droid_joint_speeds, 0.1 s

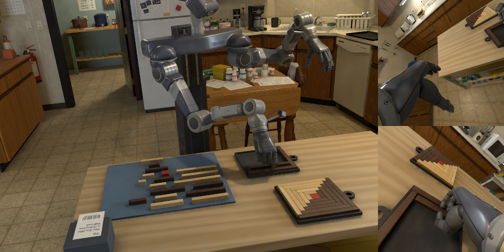R joints -18 51 -8 57 -16 -78 43, 663 -30 24, 2 7 -100, 95 -31 0, 4, tips 18 32 107, 19 59 108, 7 44 66, -10 41 59, -22 41 54. L joints 90 86 -46 101 88 -97 8, 393 432 284, 0 0 -100, -100 0 0, 96, tips 15 12 123, 21 -106 124, 4 -106 125, -13 -107 122, -28 -104 102. Torso joints 551. Base. Camera 1614 -761 696, -85 36 -38, 42 90 -8

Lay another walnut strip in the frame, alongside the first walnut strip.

[-0.02, 0.08, 0.00, -0.22, -0.01, 0.13, 0.05, 1.00, 0.000, 0.000, 0.000, 0.000, 0.000, 0.000, 0.000, 0.000, 0.000, 0.000, 0.000, 0.000, 0.000, 0.000, 0.000, -0.01, 0.00, 0.00, 0.00, 0.00, 0.00, 0.00, 0.00, 0.000, 0.000, 0.000, 0.000, 0.000, 0.000, 0.000, 0.000, 0.000, 0.000, 0.000, 0.000, 0.000, 0.000, 0.000, 0.000, 0.000, 0.000, 0.00]
